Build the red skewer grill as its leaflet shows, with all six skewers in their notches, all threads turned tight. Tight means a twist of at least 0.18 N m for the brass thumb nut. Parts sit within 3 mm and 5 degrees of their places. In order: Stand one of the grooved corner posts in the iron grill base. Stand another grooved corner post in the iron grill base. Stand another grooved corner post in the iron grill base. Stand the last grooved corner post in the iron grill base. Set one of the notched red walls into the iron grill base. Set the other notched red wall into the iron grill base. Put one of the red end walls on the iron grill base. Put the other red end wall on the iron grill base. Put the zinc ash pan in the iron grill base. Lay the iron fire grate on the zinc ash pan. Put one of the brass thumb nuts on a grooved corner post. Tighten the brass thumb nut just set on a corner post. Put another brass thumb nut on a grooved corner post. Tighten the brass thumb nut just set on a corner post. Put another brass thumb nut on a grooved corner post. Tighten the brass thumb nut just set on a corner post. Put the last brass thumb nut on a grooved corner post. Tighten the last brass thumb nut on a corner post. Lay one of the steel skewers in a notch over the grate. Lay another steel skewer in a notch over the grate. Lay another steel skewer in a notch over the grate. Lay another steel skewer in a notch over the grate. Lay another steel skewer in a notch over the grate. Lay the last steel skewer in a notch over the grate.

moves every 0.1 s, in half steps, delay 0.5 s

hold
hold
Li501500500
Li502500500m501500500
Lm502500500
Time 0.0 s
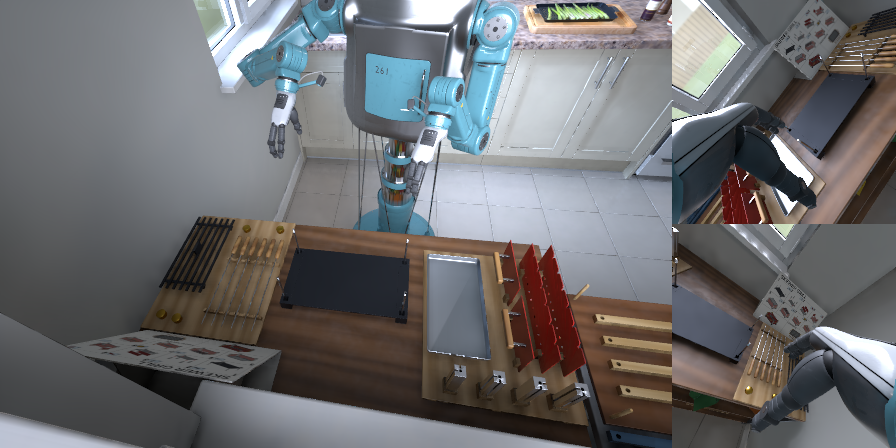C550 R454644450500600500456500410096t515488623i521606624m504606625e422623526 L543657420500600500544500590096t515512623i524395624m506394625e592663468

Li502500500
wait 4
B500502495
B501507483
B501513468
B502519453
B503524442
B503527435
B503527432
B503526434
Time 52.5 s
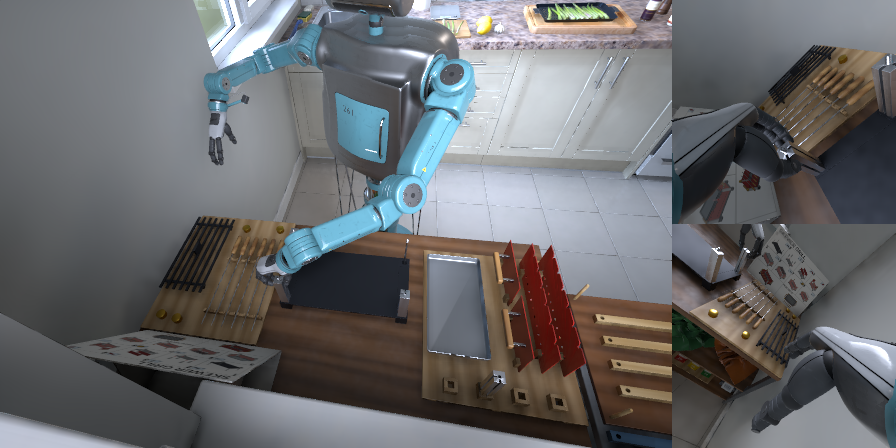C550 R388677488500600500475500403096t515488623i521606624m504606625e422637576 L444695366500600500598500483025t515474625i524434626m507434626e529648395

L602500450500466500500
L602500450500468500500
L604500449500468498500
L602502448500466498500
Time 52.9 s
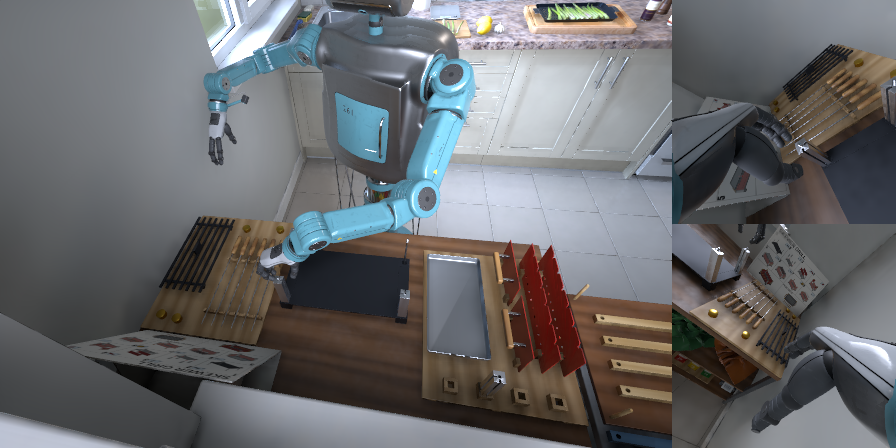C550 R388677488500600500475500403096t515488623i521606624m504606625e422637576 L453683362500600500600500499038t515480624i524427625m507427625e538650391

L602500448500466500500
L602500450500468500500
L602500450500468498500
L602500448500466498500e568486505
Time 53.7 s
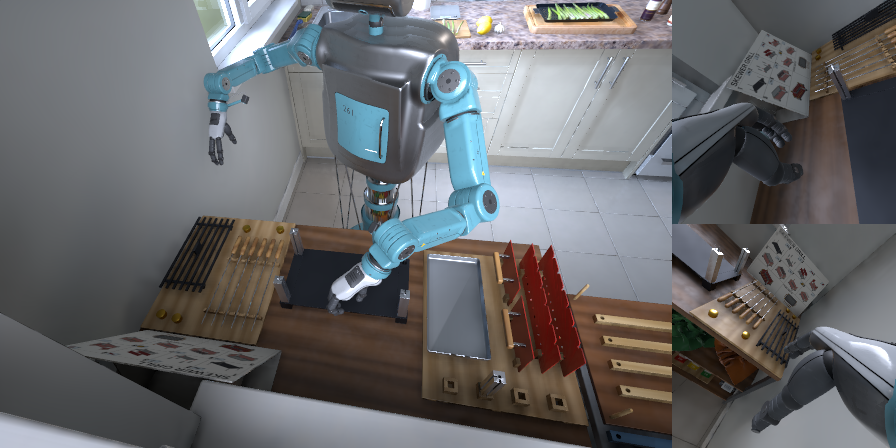C550 R388677488500600500475500403096t515488623i521606624m504606625e422637576 L496682340499600500589501546038t515479624i524427626m507427625e574655390

L602502448500466498500
L602500450500468500500
L602500450500468500500
L602500450500466498500
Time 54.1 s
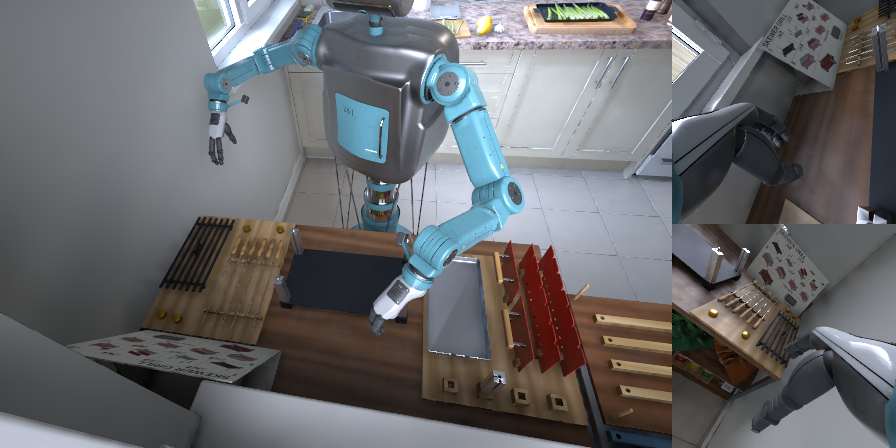C550 R388677488500600500475500403096t515488623i521606624m504606625e422637576 L517682329499600500575501566038t515479624i524427626m507427625e587652391

L602502450500466498500
L600504450498466500500
L591512455498468500500
L576518462500470498500
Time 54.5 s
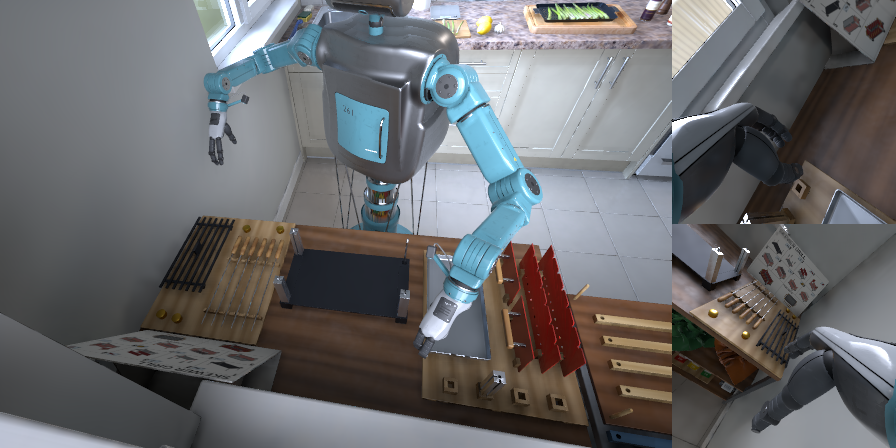C550 R388677488500600500475500403096t515488623i521606624m504606625e422637576 L539683318499600500557500583038t515479624i524427626m507427625e596649393

L549522475500476498500
L523524488498484498500
L506516497
L500506500500498500500
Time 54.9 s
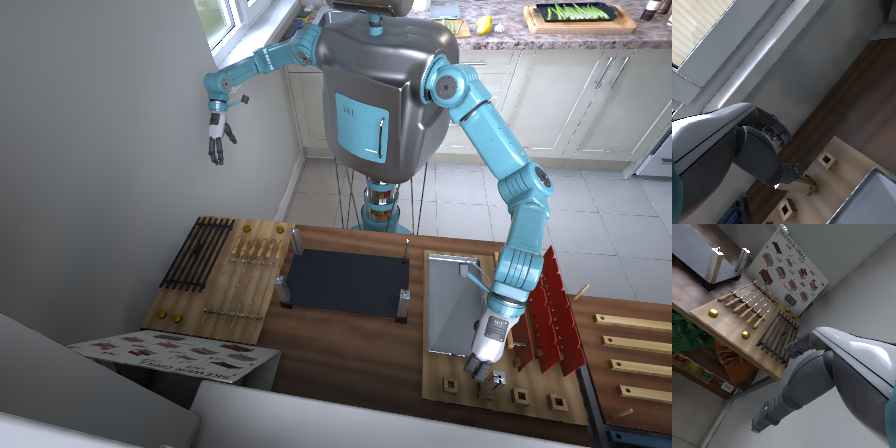C550 R388677488500600500475500403096t515488623i521606624m504606625e422637576 L560683307499600500535500594038t515479624i524427626m507427625e601645393

hold
L500500500
hold
hold
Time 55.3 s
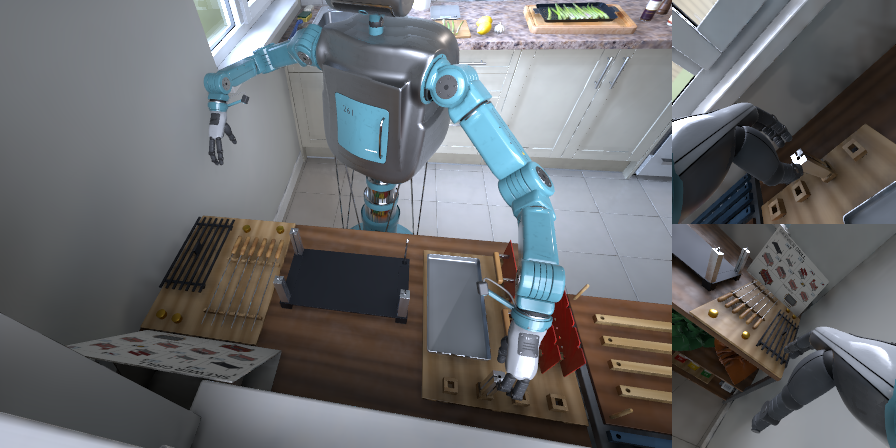C550 R388677488500600500475500403096t515488623i521606624m504606625e422637576 L572687301500600500518500598038t515479624i524427626m507427625e600645393

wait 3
L500510500
L500522500
L498534500
L498540500t500497500i500503500m500502500
L500536500t500495500i500506500m500504500
L500528500m500504500
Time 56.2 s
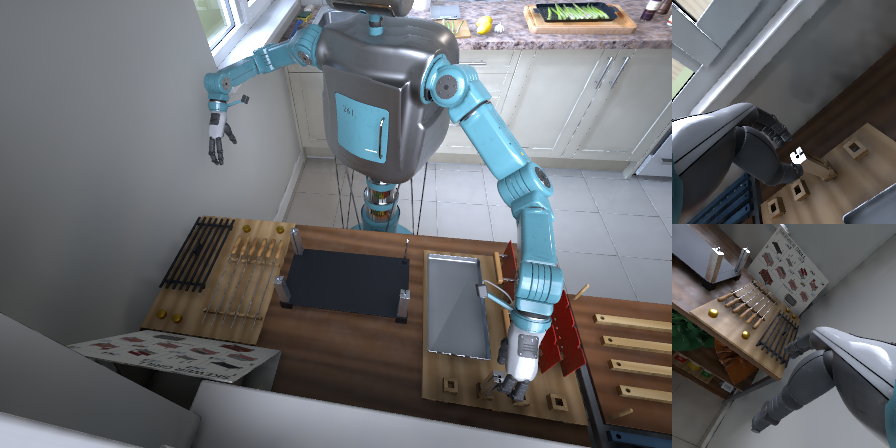C550 R388677488500600500475500403096t515488623i521606624m504606625e422637576 L572688301500600500517500599038t515479624i524427626m507427625e600645393

L500516500t500496500i500506499m500504500
Lt500496500i500506499m500504500
Li500505500m500504500
Lt500496500m500504500
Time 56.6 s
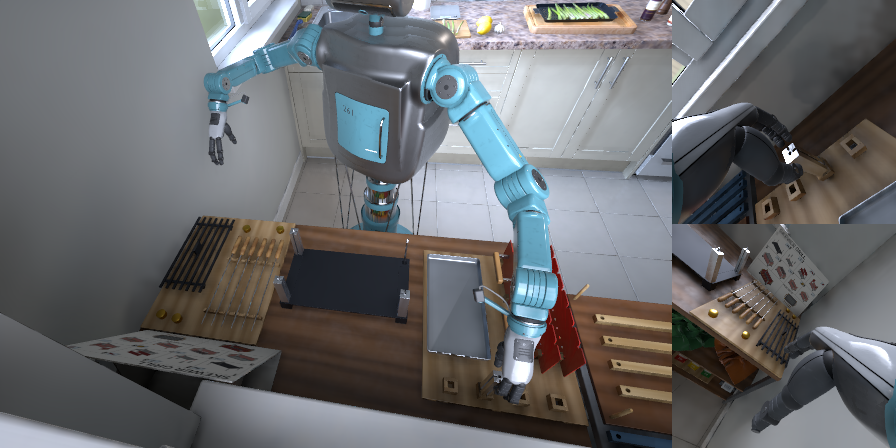C550 R388677488500600500475500403096t515488623i521606624m504606625e422637576 L572694301500600500517500599037t515479624i524427626m507427625e598647394

Lt500501500i500498500m500504500
Lm500504500
Lt500496499i500504499m500501500
Lt501487497i499508499m499503499
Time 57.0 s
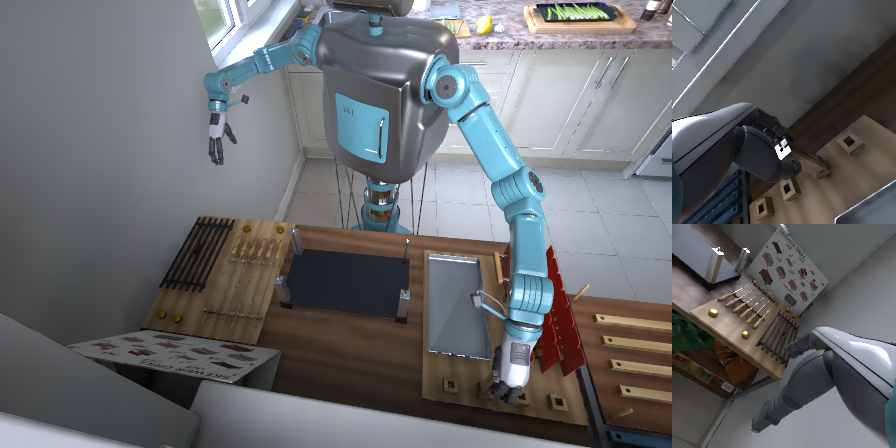C550 R388677488500600500475500403096t515488623i521606624m504606625e422637576 L572698301500600500517500599025t515474624i524435625m507432625e598649394

Lt501480495i499511498m499505498
Lt501481494m499507496
Li498510497m500508497
L500494500i498511497
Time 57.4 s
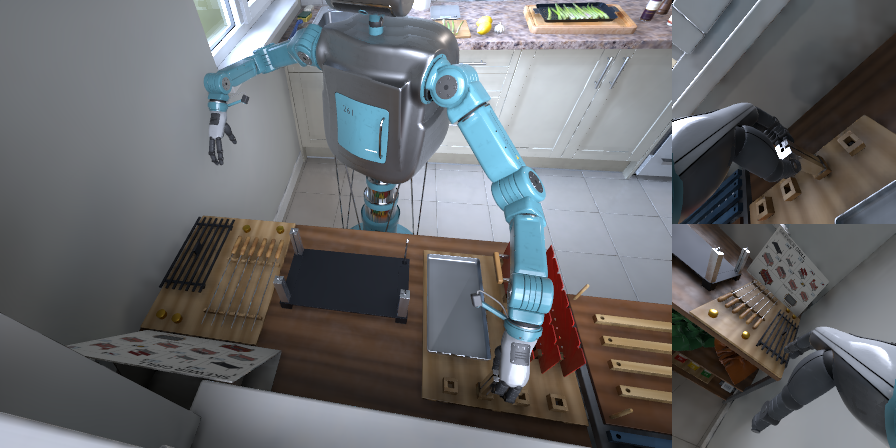C550 R388677488500600500475500403096t515488623i521606624m504606625e422637576 L572698301500600500517500599023t515474624i524435625m507436625e598649394

L500482500
L500464500m499509497
L500448500
L500432500
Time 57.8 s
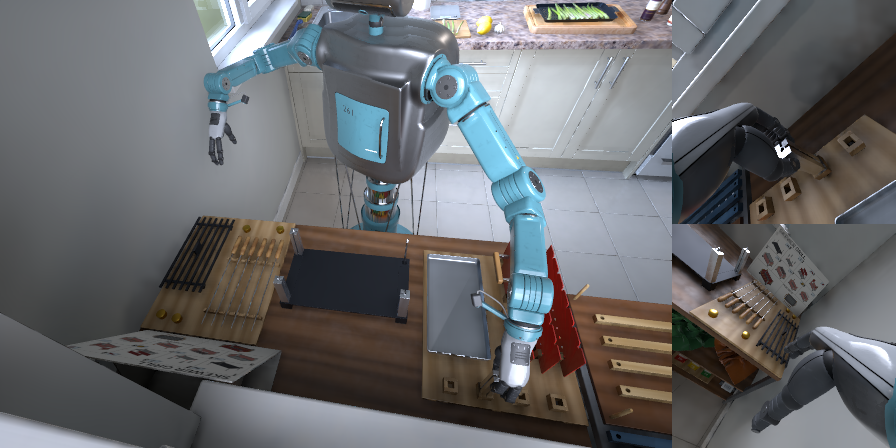C550 R388677488500600500475500403096t515488623i521606624m504606625e422637576 L572698301500600500517500599019t515471624i524437626m506436625e598649394

L500420500
L498410500
L500404500
L500406500
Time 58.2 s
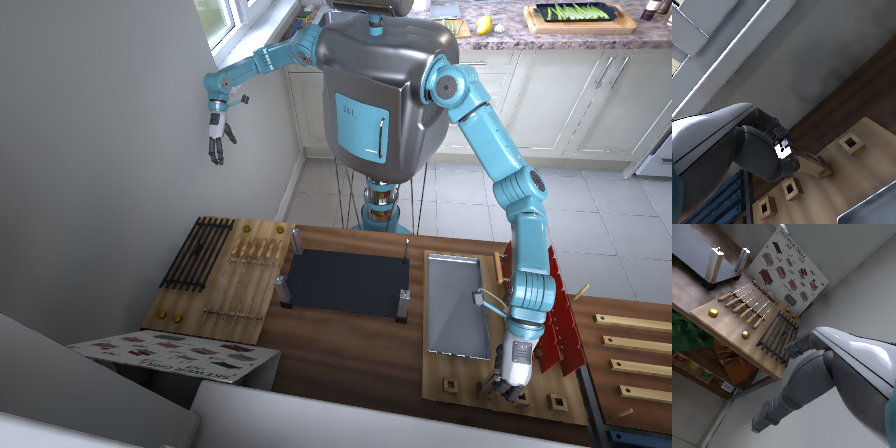C550 R388677488500600500475500403096t515488623i521606624m504606625e422637576 L572695301500600500517500599019t515471624i524438626m507436625e599648394

L500416502
L500434500
L500452500
L500472500
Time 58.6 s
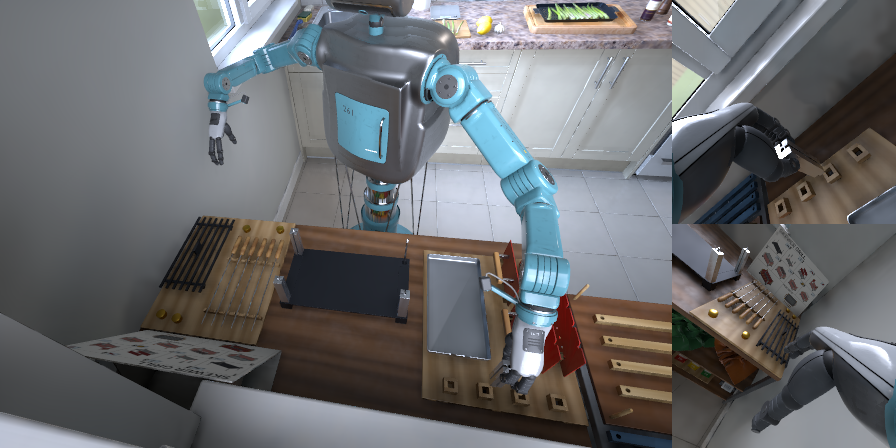C550 R388677488500600500475500403096t515488623i521606624m504606625e422637576 L572679301500600500517500599019t515471624i524438626m506437625e601642392

hold
hold
hold
R500496500 L500494500
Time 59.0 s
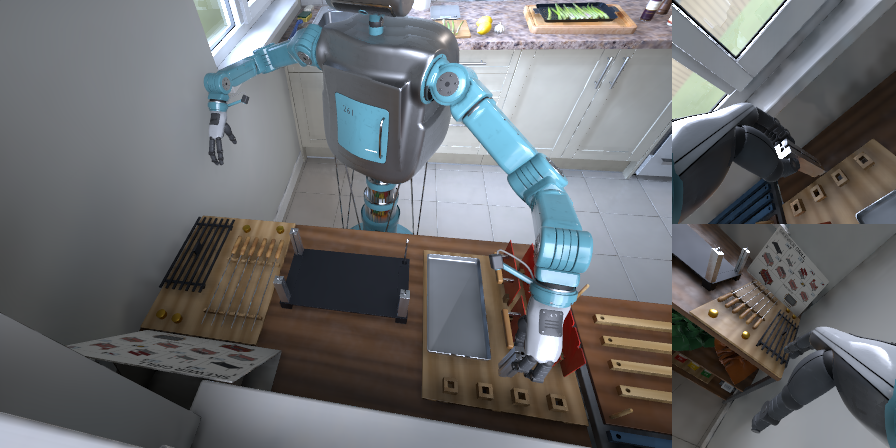C550 R388677488500600500475500403096t515488623i521606624m504606625e422637576 L572661301500600500517500599019t515471624i524438626m506437625e602635389

R500482500e504494498 L500480500t503482495i498511496e498484502
R500464500e506482497 L500462502e496468502
R500450502e504470496 L500450502e494458501
R500446502e502466498 L500446502e492456499
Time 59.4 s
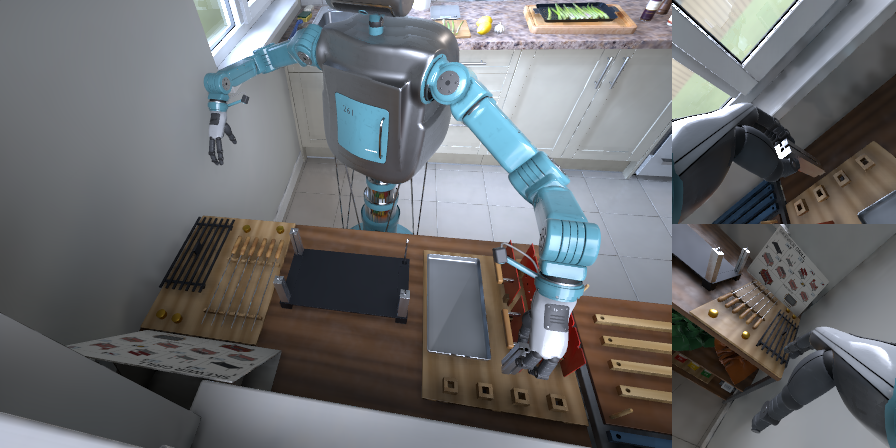C550 R388677488500600500475500403096t515488623i521606624m504606625e422637576 L572658301500600500517500599019t515471624i524438626m506437625e602634388

R500452500500500500500e500462498 L500450498e492458499
R500458500e500462500 L500458498e494462501
R500464500e502466498 L500464500e494466501
R500470500e502468498 L500470502e494468503
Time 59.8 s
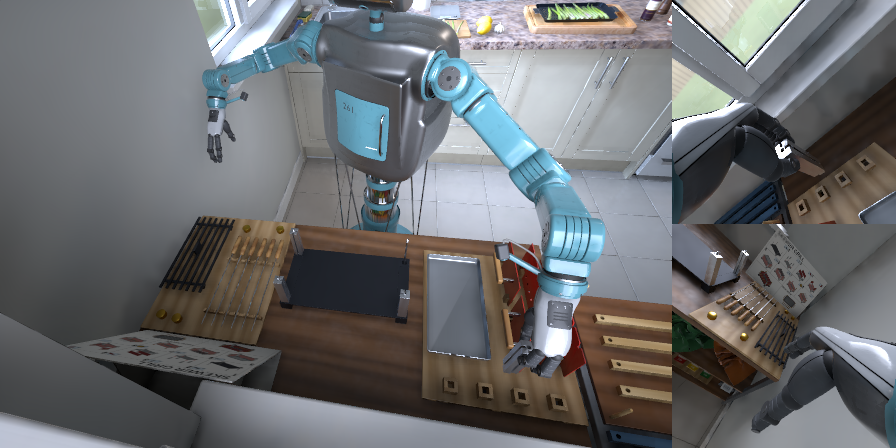C550 R388672488500600500475500403096t515488623i521606624m504606625e423635575 L572653301500600500517500599019t515471624i524438626m506437625e601630388

R500482500e504474498 L498482500e494476503
R500496500e502490496
hold
R498500500
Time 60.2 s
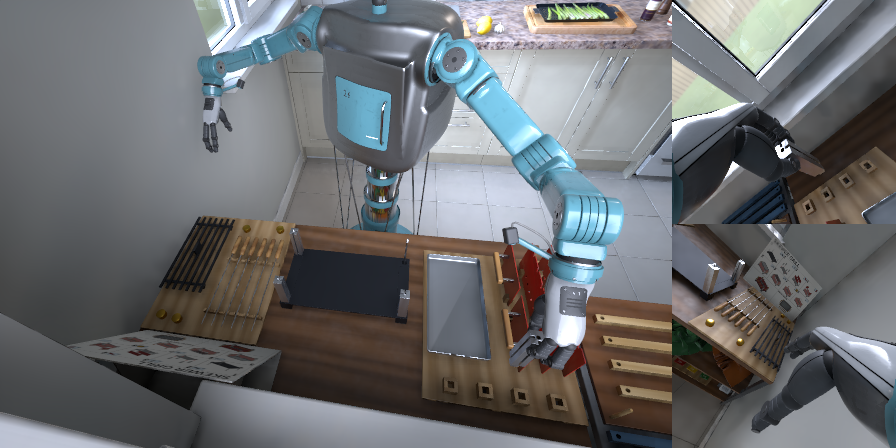C550 R388662488500600500475500403096t515488623i521606624m504606625e423627575 L572643301500600500517500599019t515471624i524438626m506437625e600621388

hold
hold
B499500501
B499498510
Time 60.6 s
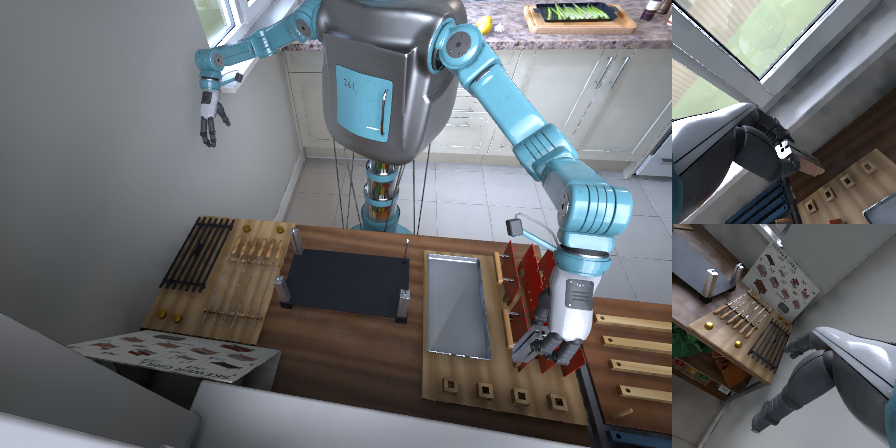C550 R388658488500600500475500403096t515488623i521606624m504606625e424622575 L572639301500600500517500599019t515471624i524438626m506437625e598617388

B498495526
B497491543
B497488555
B496487562
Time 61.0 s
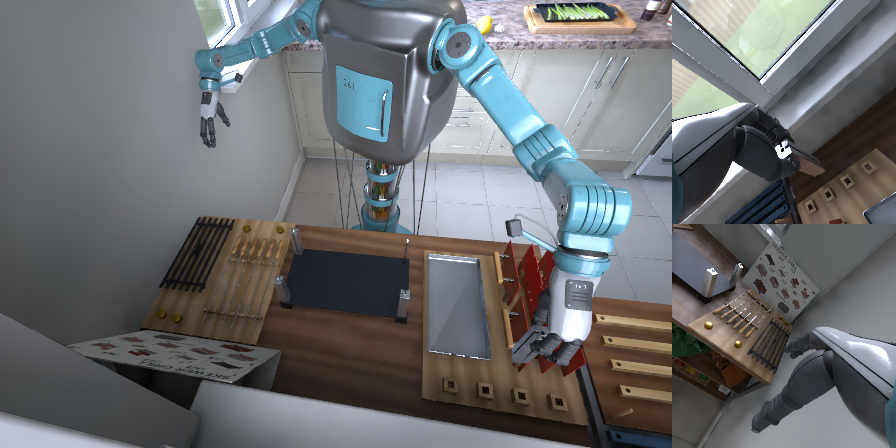C550 R388658488500600500475500403096t515488623i521606624m504606625e424623575 L572639301500600500517500599019t515471624i524438626m506437625e598617388

B496487564
B496487561
B497489552
L500498500500500498500 B498492539
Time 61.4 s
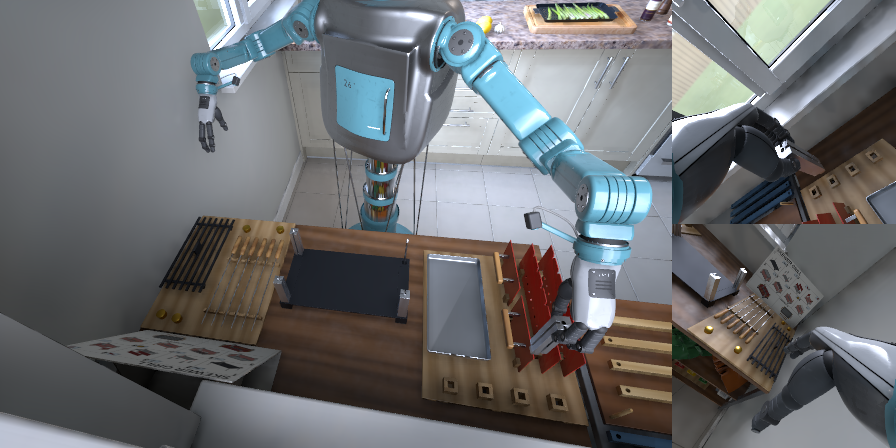C550 R388658480500600500482500402096t515488623i521606624m504606625e417623569 L585639307500600500509500600019t515471624i524438626m506437625e605617396

B499495523
Lt501482495m500507497
hold
hold
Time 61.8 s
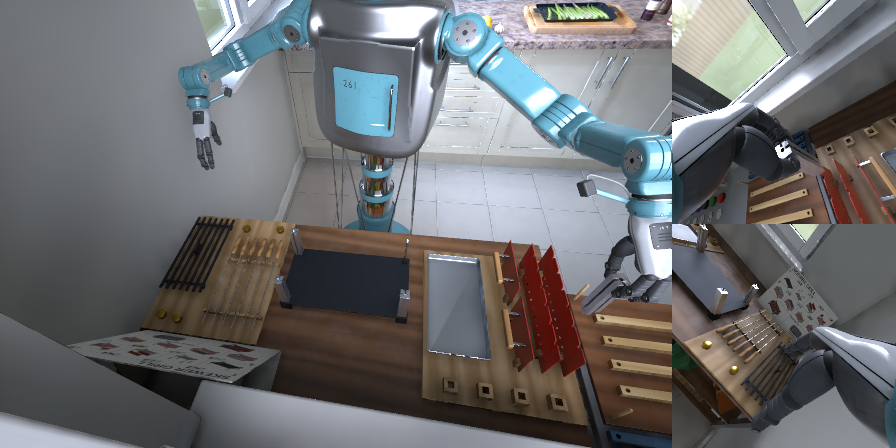C550 R390658458500600500501500400096t515488623i521606624m504606625e402622551 L617639327500600500490500600019t515471624i524438626m506437625e620617418

hold
hold
hold
hold
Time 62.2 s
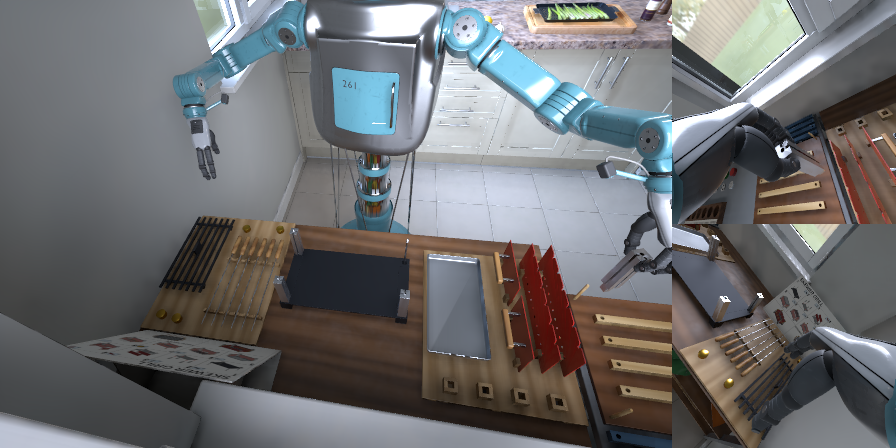C550 R392658449500600500509500400096t515488623i521606624m504606625e396622543 L629639336500600500482500598019t515471624i523438626m506437625e624617428

hold
L487502509500502500500
L472504517
L451508529500504500500
L431514541500508500500
L416518549500510500500
L408518555502510500500
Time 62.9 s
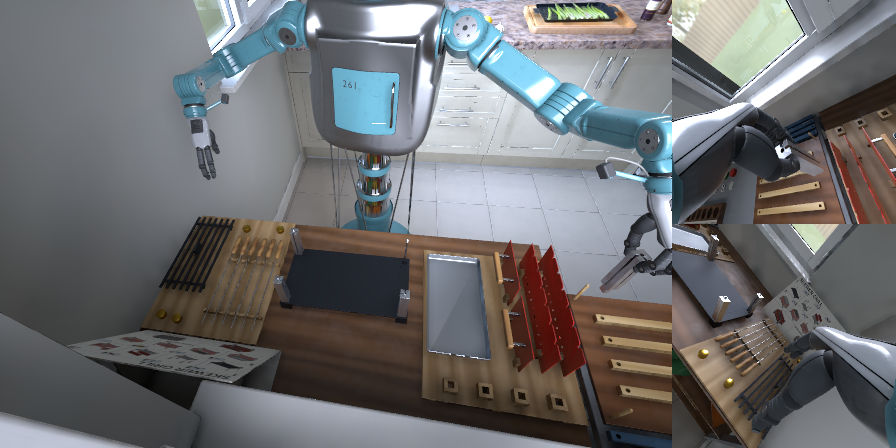C550 R392658450500600500509500400096t515488623i521606624m504606625e397623543 L629639336501600500482500598019t514472624i523438625m506437625e624617427

L404520556502510502500
L403520558502510502500
L403520558502510502500
L402520556502510500500
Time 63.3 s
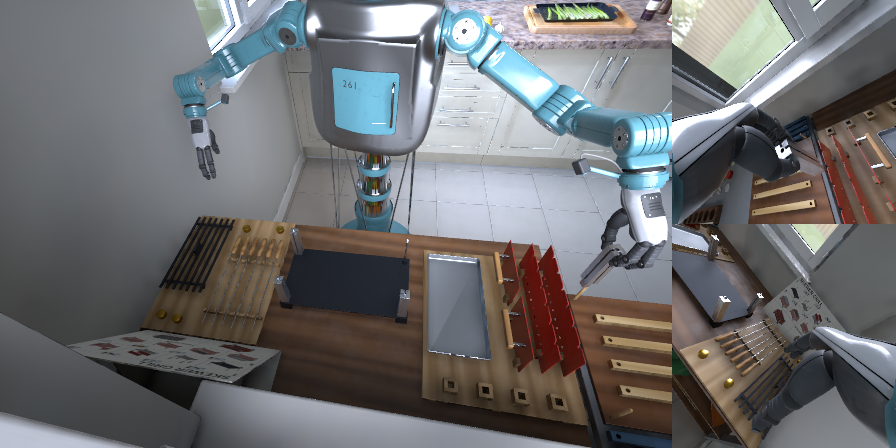C550 R392658450500600500509500400096t515488623i521606624m504606625e397623543 L619641342501600499486501599019t514472624i523438625m506437625e626621432

L402520556502512500500
L403520558500512500500
L403520558500510502500
L404520556502510502500
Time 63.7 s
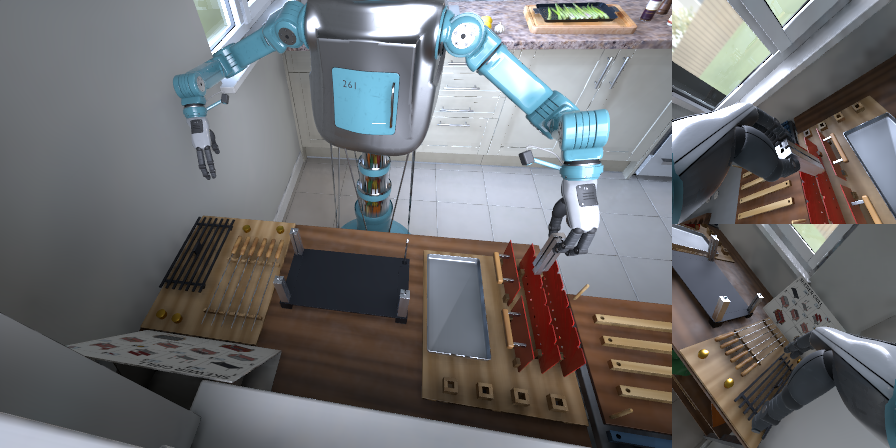C550 R392658450500600500509500400096t515488623i521606624m504606625e397623543 L600646354501600500493500600019t514472624i523438625m506437625e626628438

L404520556502510500500
L404520556502510500500
L404518556500512502500
L406518556500512502500
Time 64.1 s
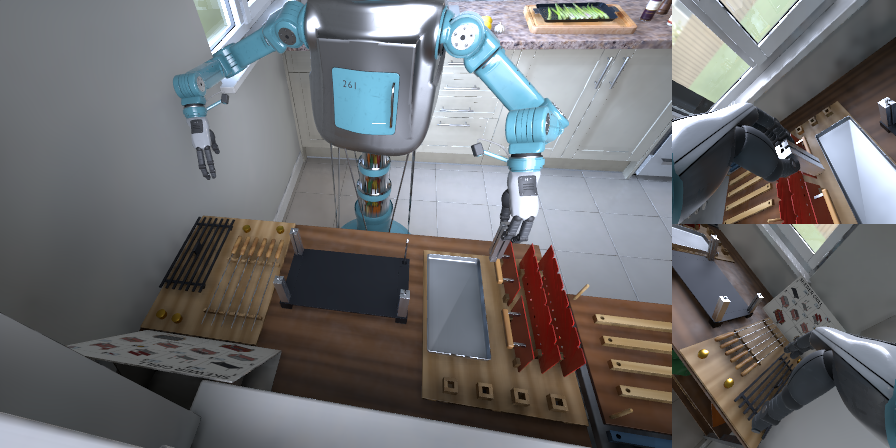C550 R392658450500600500509500400096t515488623i521606624m504606625e397622543 L579650366501600499501501600019t514472624i523438625m506437625e623634440

L412518551502510500500
L421516546502508500500t503481495
L440512534500506500500
L461508524500504500500
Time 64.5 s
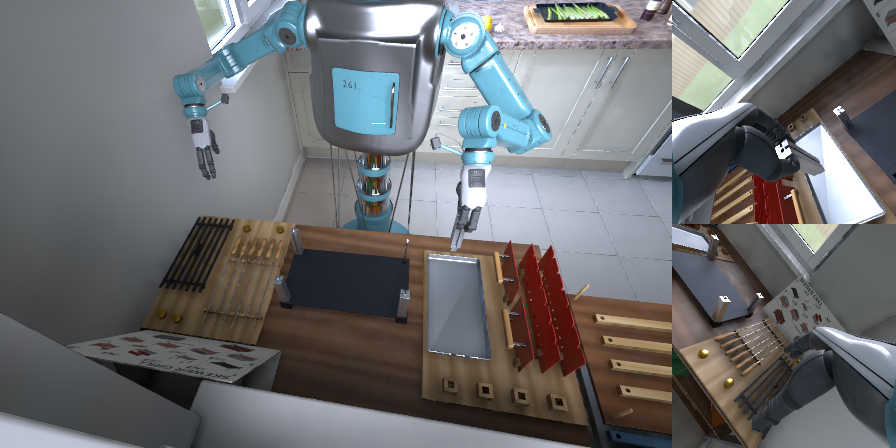C550 R392658450500600500509500400096t515488623i521606624m504606625e397622543 L562654377501600500507500600019t514472624i523438625m506437625e615641438

L483504512
L496500504
hold
hold
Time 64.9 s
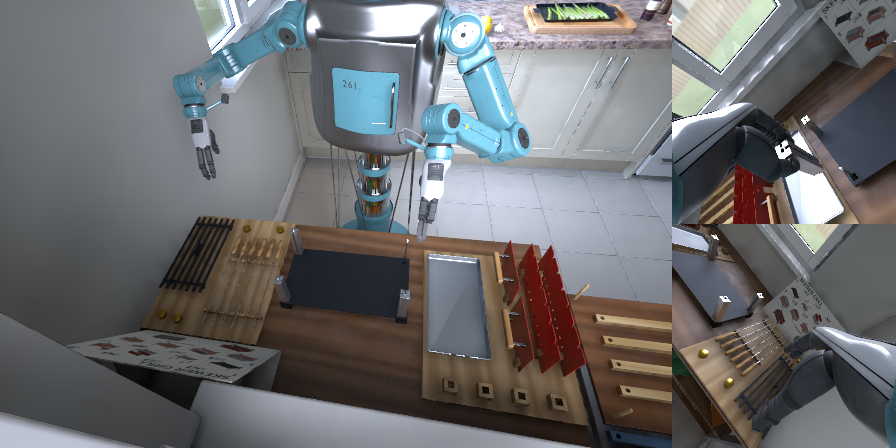C550 R392658450500600500509500400096t515488623i521606624m504606625e397622543 L541658389500600500515500599019t514472624i523438625m506437625e603647437

hold
L500500500
hold
hold
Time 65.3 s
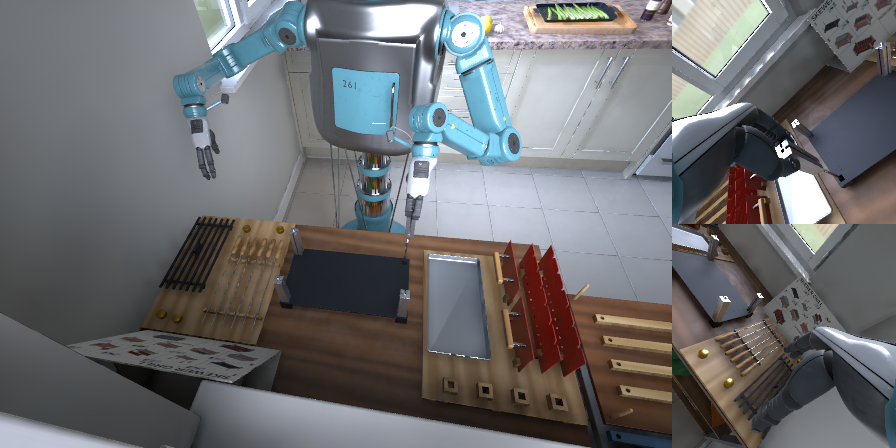C550 R392658450500600500509500400096t515488623i521606624m504606625e397622543 L535659393500600500517500599019t515472625i523438625m506437625e599649436

hold
L500500500
L500502500500498502500
L500504502500496502500
L500502502502496500500
L500502502502496500500
L500502500
L500504500500496502500
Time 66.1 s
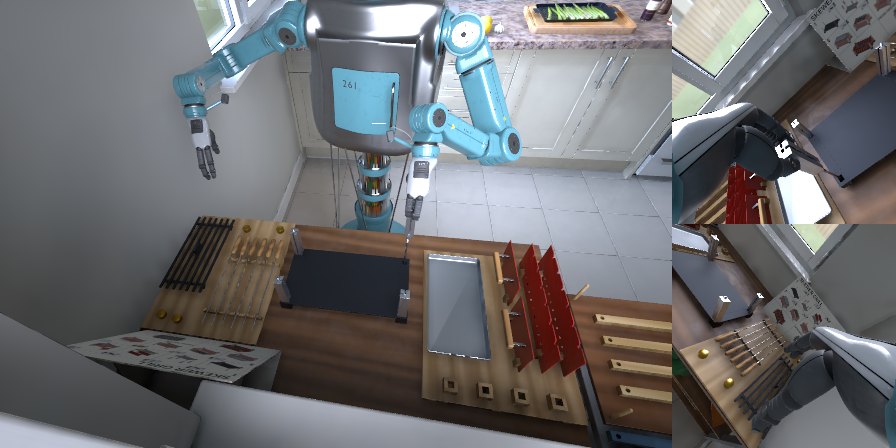C550 R392658450500600500509500400096t515488623i521606624m504606625e397623543 L535659393500600500517500599019t515472625i523438625m506437625e599649436

L500504500
L500506500500498500500
L500510502
L500510502
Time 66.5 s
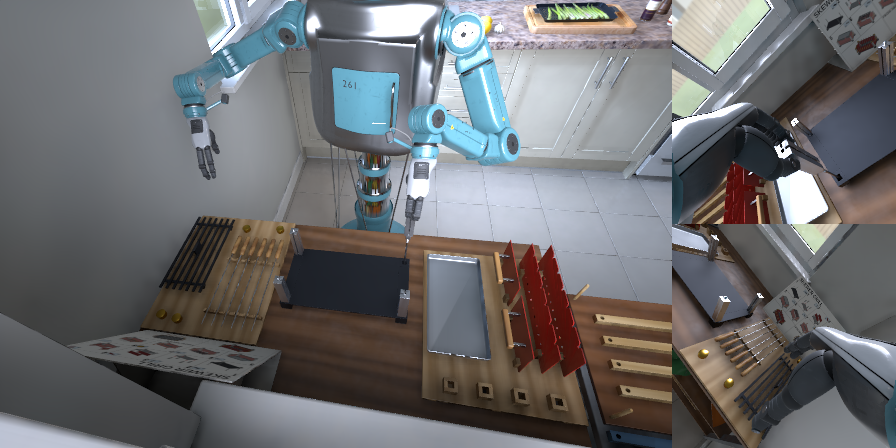C550 R392658450500600500509500400096t515488623i521606624m504606625e397623543 L535660393499600501514499599019t515472625i523438625m506437625e599649437

L500510500
hold
hold
hold
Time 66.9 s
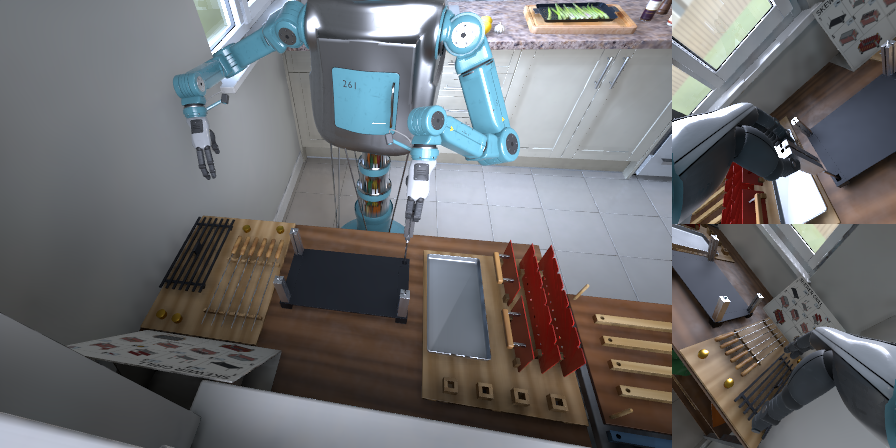C550 R392658450500600500509500400096t515488623i521606624m504606625e397623543 L535661393499600501512499599019t515472625i523438625m506437625e599650438

L500512500
L500526500
L500542500
L502552500
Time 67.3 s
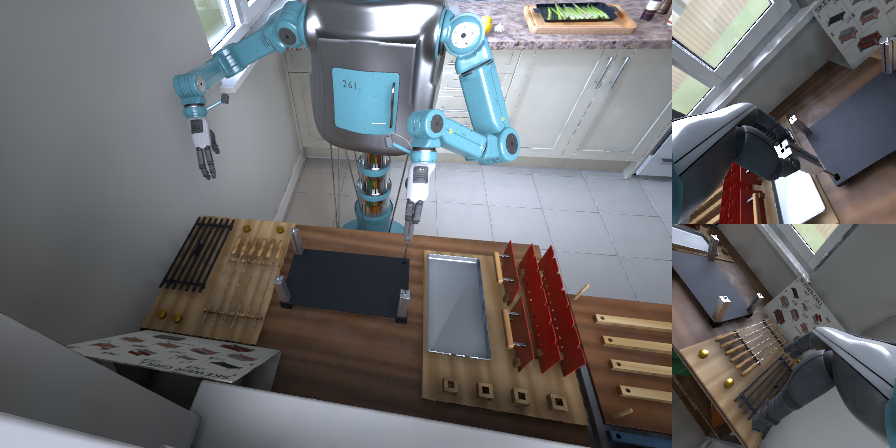C550 R392658450500600500509500400096t515488623i521606624m504606625e397623543 L535663393499600501512499599019t515472625i523438625m506437625e599650439

L502554502
L500554502
L500554500
L500556500
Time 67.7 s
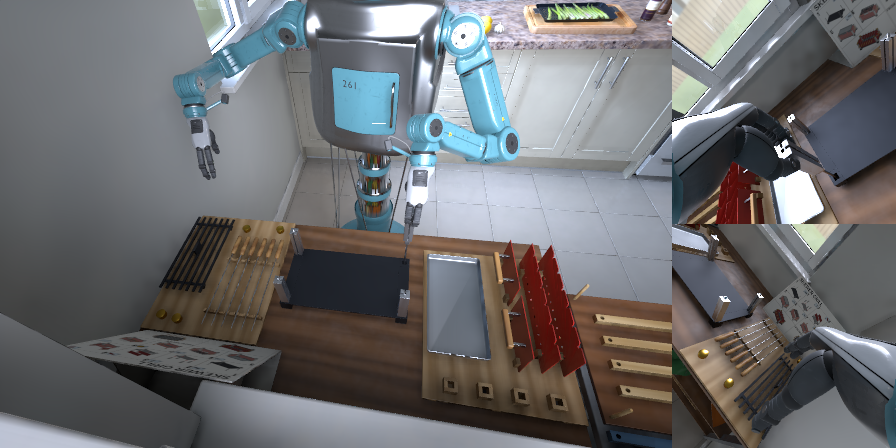C550 R392658450500600500509500400096t515488623i521606624m504606625e397623543 L535667393499600501512499599019t515472625i523438625m506437625e600651440

L500554500e508504517
L500550500e507502513
L500538500
L500528502
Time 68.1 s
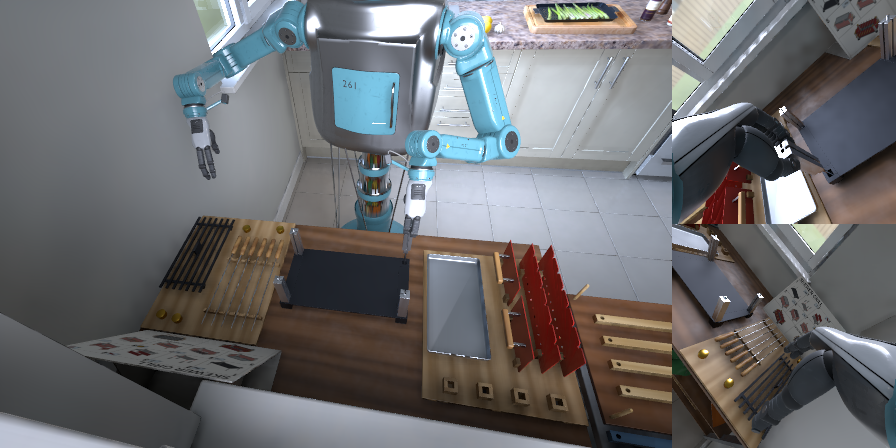C550 R392658450500600500509500400096t515488623i521606624m504606625e397623543 L535679393499600501512499599019t515472625i523438625m506437625e602653446

L500524500
L500524500
L500524500
L500524500
